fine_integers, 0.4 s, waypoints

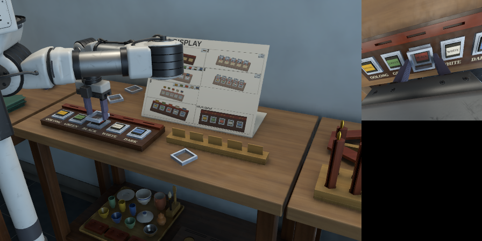R 546 99 862, 0 0 -100, 15 -99 0, 57. Base. Camera -128 -781 1377, 70 54 -46, 59 -80 -4
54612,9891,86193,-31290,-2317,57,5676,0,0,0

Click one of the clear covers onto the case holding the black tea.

54565,9910,86227,-31296,-2300,63,4481,-12,5,0
